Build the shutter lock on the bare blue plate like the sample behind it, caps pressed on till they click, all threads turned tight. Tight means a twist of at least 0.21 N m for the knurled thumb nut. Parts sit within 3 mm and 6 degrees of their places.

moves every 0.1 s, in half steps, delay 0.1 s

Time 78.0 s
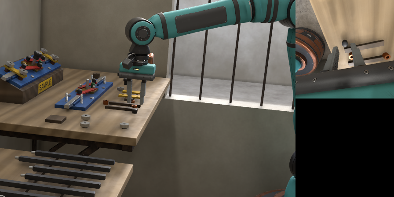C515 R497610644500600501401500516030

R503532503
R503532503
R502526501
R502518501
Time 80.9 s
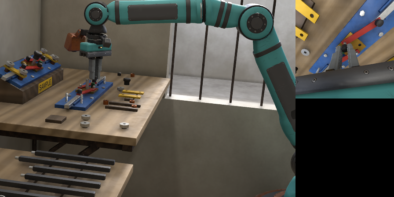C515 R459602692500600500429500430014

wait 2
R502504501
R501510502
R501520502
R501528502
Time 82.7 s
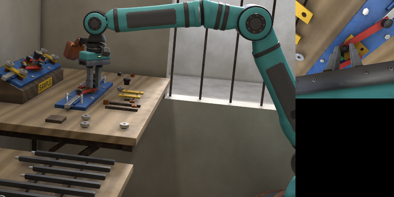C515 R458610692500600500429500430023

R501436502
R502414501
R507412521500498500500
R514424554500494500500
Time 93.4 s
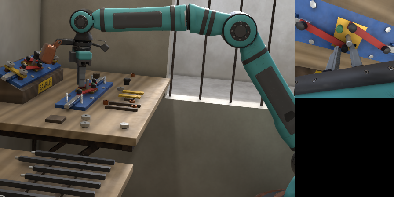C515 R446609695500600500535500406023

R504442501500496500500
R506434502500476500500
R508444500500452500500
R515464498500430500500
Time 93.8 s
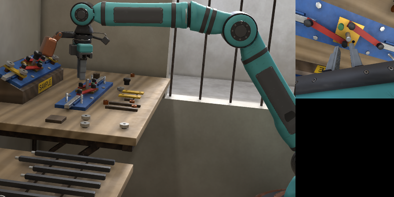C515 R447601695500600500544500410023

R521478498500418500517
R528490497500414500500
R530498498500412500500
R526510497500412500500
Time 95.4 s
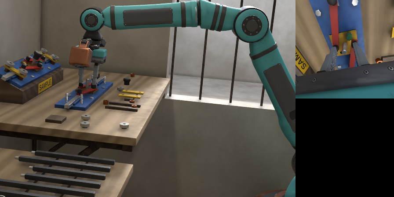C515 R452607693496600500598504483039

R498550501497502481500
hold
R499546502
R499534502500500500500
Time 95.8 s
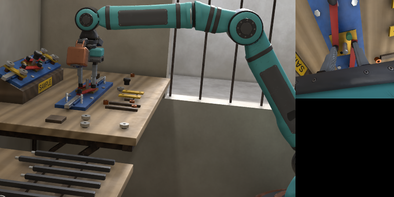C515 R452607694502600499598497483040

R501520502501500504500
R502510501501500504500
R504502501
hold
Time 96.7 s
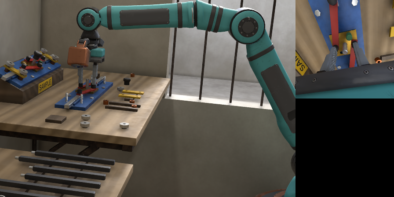C515 R452607694500600500599500483040

R550430476499506502500
R580444460498510501500
R604466448495514503492
R618484439493516502500
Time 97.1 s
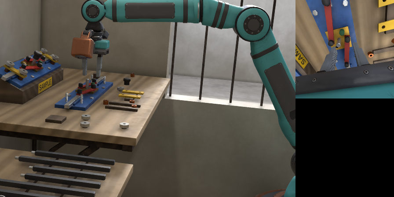C515 R460597690500600499598500480038

R625494437491516502500
R628502436491516502500
R625512439491516502500
R613532444493516502500
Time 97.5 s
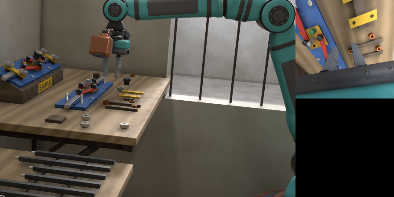C515 R479597680498600495596501471032

R596552452494514500500
R565564466
R538562482
R517544492498502499500
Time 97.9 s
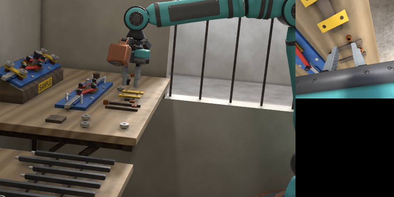C515 R493605672497600492593500464032

hold
hold
hold
hold
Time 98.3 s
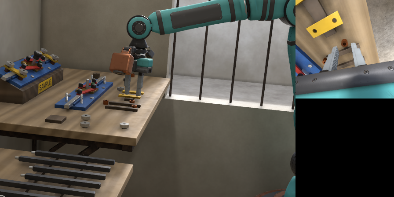C515 R494610671497600492593500464032

R502508501
R502518501
R502528501
R502530501
R502524501
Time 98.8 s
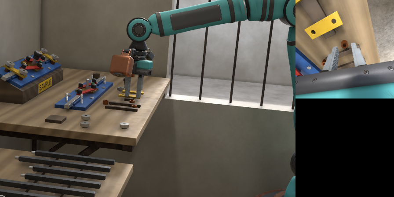C515 R494613671497600492593500464032

R502516501
R502508501
R502504501499500502468
hold
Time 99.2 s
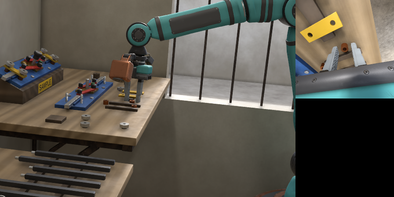C515 R494616671497600492593500464032

hold
hold
hold
hold
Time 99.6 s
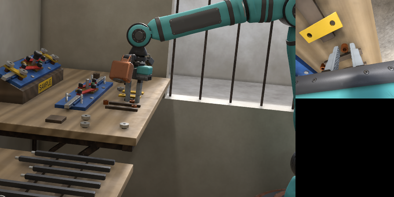C515 R494616671497600492593500464017

R502490501
R502456501
R498418499500502500500
R473398493500520500500
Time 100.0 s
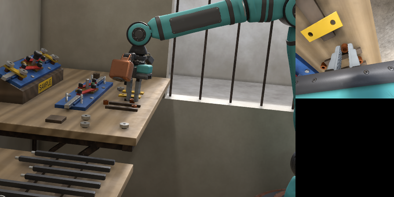C515 R494612671497600492593500464017

R442402484500544500500
R404432473500572500500
R379464466500590500500
R364484460500602500500
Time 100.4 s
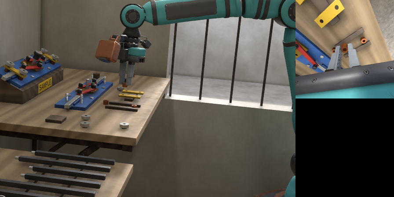C515 R482599668495600493577500437017

R360494459500606500500
R358496459499606502500
R359498461501606502500
R364498460501602502500
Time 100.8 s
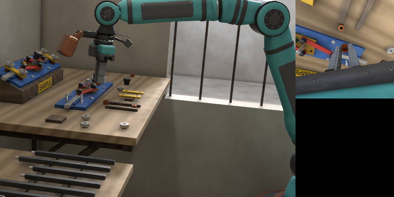C515 R459598661492600497529500404017

R371502462501594502500
R398514470499568502500
R431526481499542502500
R465524490
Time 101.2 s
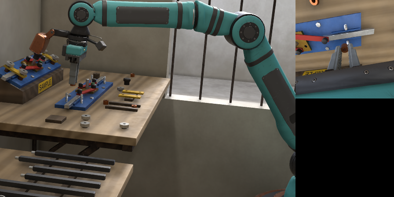C515 R441601656491600501486500401017

hold
hold
R502498501
hold
hold
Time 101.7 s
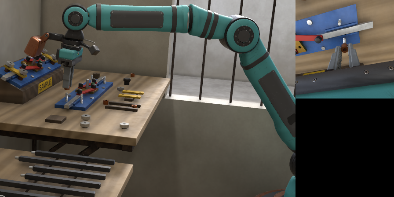C515 R439603655491600502484500401017

R502502501
R502506501
R502514501
R504520501
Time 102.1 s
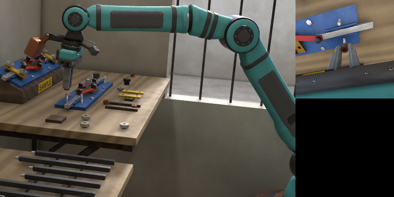C515 R439603655491600502484500401017

R504530501
R504536501
R502540501
R502540501
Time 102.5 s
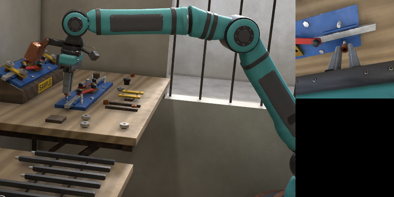C515 R439609655491600502484500401017

R502528501
hold
hold
hold
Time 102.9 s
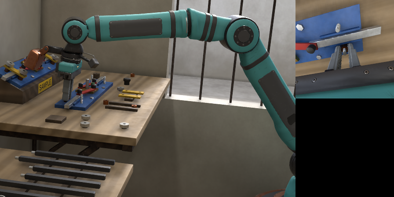C515 R439613655491600502484500401017

R502500501500500500510
R502500501500500500508
hold
hold
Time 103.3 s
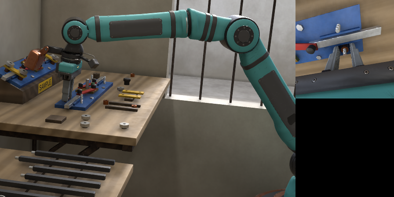C515 R439614655491600502484500401025

R503492503
R501476502
R505456504
R521440508500496500500
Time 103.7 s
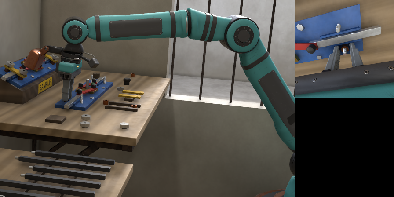C515 R439611655491600502484500401025

R544436514500492500500
R574446527500486500500
R598464535500482500507
R613482542500480500500
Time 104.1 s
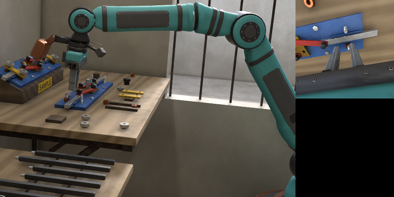C515 R448603658491600501490500401032

R619494543500478500500
R615508540500480500500
R604520537500482500500
R576534527500488500500
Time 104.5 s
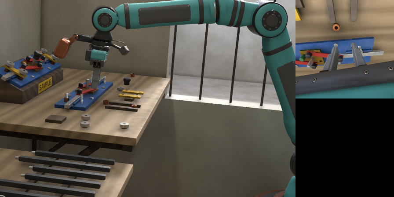C515 R466604664491600500501500400032

R545540517500492500500
R519532507
hold
hold
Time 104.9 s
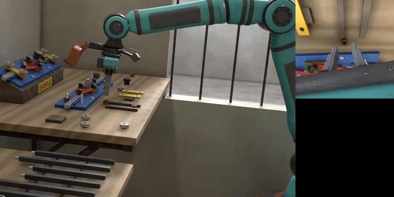C515 R471610666491600500505500400032

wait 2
R504506501
R504518501
R504526501
R502528501
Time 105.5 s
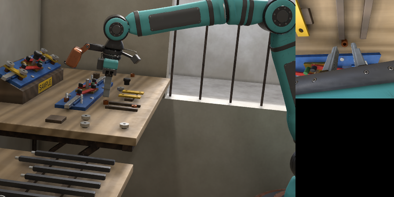C515 R472611666491600500505500400032

R502524501
R502518501
hold
hold
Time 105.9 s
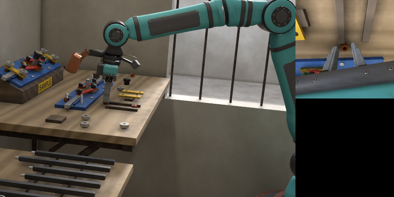C515 R472616666491600500505500400032

R502500501
R502498501500500500468
hold
hold
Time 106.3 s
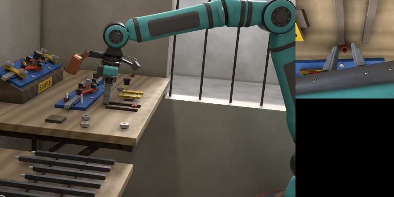C515 R472616666491600500505500400017

hold
R503486503
R503468503
R498442499500502500500
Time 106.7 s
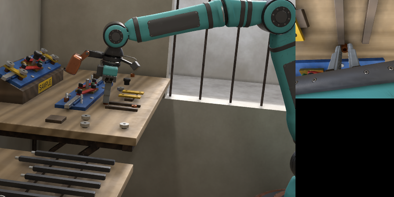C515 R472615666491600500505500400016

R491418493500508500500
R472412480500516500500
R446420462500522500500
R421444447500526500500
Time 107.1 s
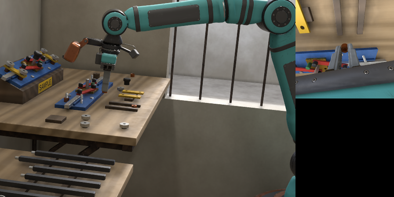C515 R468602664491600500498500400016

R405470437500526500500
R415496441500522500500
R438516456
R466524474500508500500
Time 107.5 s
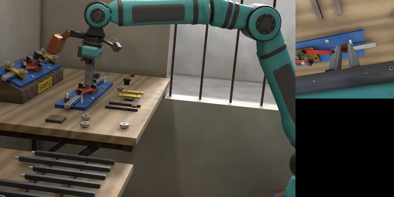C515 R454600654492600502485501401016

R486518490
hold
R500500500498500501500
hold
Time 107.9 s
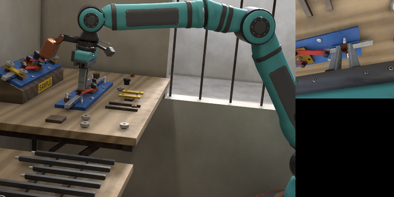C515 R452603653492600502484501401016

hold
hold
R504500501
R504506501
R504514501
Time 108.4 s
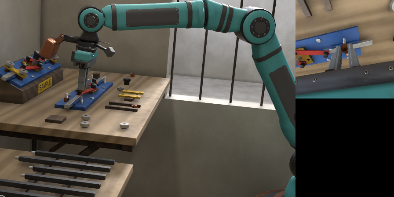C515 R452603653491600501484500401016

R502520501
R501528502
R501536502
R501540502
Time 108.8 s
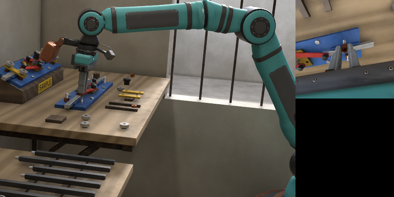C515 R452607653491600501484500401016

R502540501
R504528501
hold
hold
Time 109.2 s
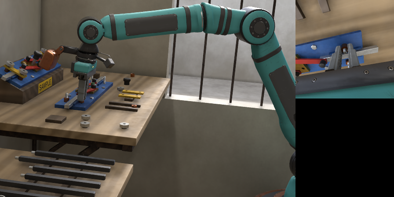C515 R452613653491600501484500401016

hold
hold
R502498501500500500510
R502498501500500500509
hold
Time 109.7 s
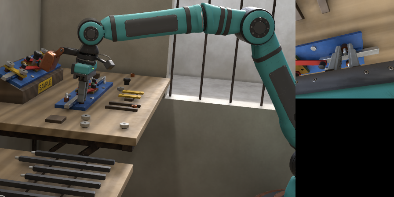C515 R452613653491600501484500401026

hold
R502486501
R502468501
R514452502500490500500
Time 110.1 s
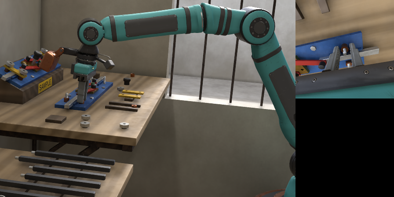C515 R452612653491600501484500401025

R536446504500470500500
R559454506500446500500
R579470507500426500500
R587486507500412500507
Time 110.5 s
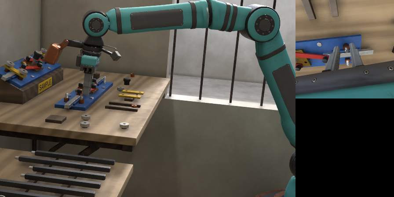C515 R459605653491600499507500400025

R592494507500404500500
R592496507500402500500
R593496507500402500500
R593498507500402500500
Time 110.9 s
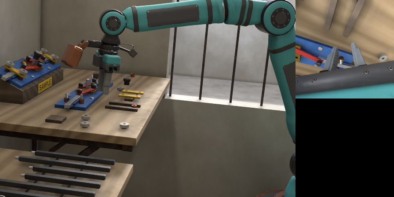C515 R473605654493600496557500418032

R596498506500402500500
R595498508500402500500
R595500508498404499500
R583510506498418499500
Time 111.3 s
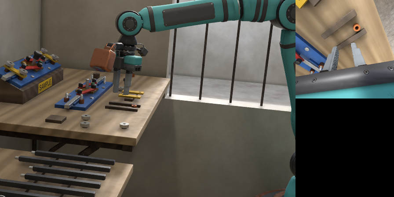C515 R488605655496600493591501459032

R563524505499442498500
R541528503501468498500
R520522501
hold
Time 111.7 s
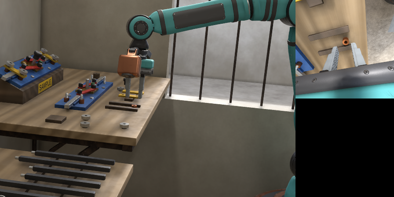C515 R496609656499600492599500484032

hold
hold
R504508501
R504518501
R504528501
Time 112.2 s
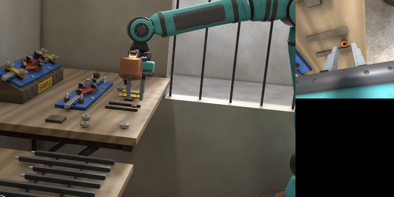C515 R497611656499600492599500484032

R502530501
R502524501
R502516501
R502508501
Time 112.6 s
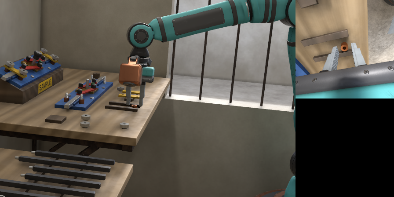C515 R497615656499600492599500484032

R501504502499500502468
hold
hold
R502498501500500500500
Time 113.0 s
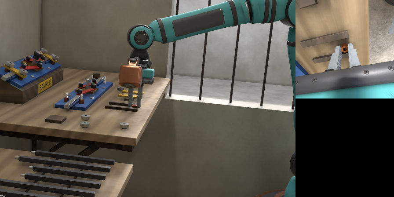C515 R497616656498600491599500484017

R502496501
R502480501
R501458502500502500500
R496428513500510500500
R487408532500520500500
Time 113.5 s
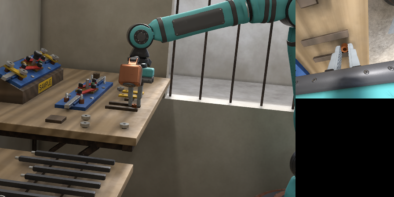C515 R497613656499600492599500483017

R466412563500540500500
R450430592500558500500
R437458617500572500500
R429478628500576500500
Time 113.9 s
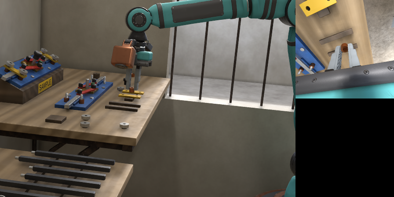C515 R491600665497600492593500462017

R428490632500578500500
R428494634501578502500
R427498636501580502500
R427496636501580502500
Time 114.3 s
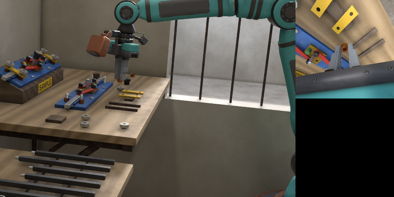C515 R479599686494600493568499427017

R427498636502580501500
R427498636502578501500
R428498634502578501500
R428498634502578501500
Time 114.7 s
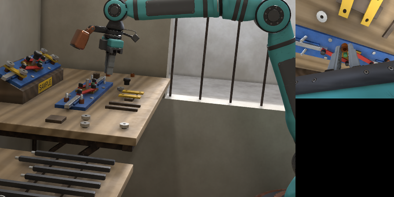C515 R467598707492600497530499405017

R428498632502572501500
R433502623502564501500
R448514598502544501500
R467526568502526501500
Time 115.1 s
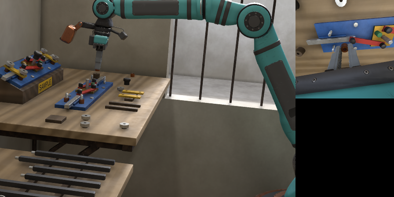C515 R456599728492600500491500400017

R482524535
hold
R499504504
hold
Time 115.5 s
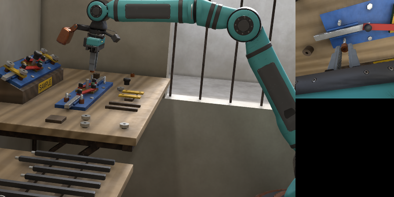C515 R452602734492600502484500401017

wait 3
R502496499
hold
hold
R501502498
R501508498
R501516498
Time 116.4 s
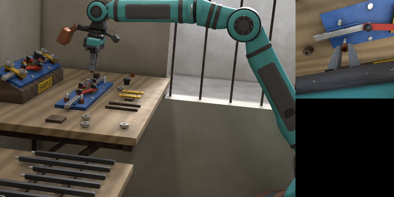C515 R452603734492600502484500401017

R501520498
R501528498
R502536499
R502542501
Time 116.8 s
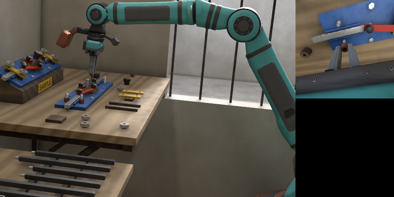C515 R452607734492600502484500401017

R502540501
R502526501
R502514499
hold
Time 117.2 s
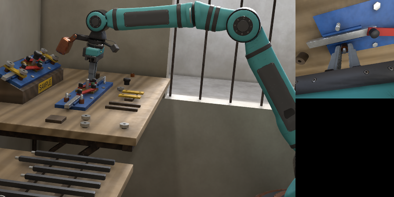C515 R452613734492600502484500401017

hold
R500500500500500500510
R500500500500500500508
R502494501
